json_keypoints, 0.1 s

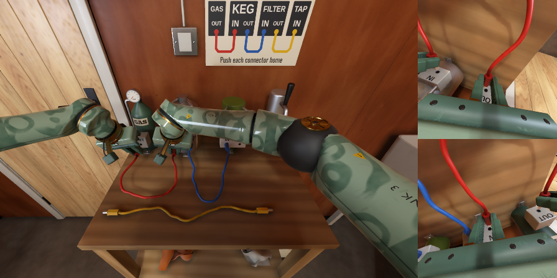R 606 123 84, 41 16 -90, 0 98 18, 16. L 605 257 84, 40 -17 -90, -1 98 -19, 16. Base. Head 0 38. Camera 179 0 472, 79 0 -62, 0 -100 0
{"right": {"points": [556.8, 104.0, 191.5, 605.7, 105.4, 80.5, 605.7, 141.2, 86.9]}, "left": {"points": [556.9, 277.5, 192.1, 604.8, 274.9, 80.6, 605.0, 239.1, 87.5]}, "base": [0.0, 0.0, 0.000], "head": [0.000, 0.662]}

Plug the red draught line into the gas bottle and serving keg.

{"right": {"points": [565.2, 100.8, 191.8, 614.1, 110.3, 82.2, 614.0, 130.4, 85.8]}, "left": {"points": [564.9, 282.6, 190.9, 613.5, 271.8, 81.2, 613.5, 251.8, 85.1]}, "base": [-0.2, -0.1, 0.000]}
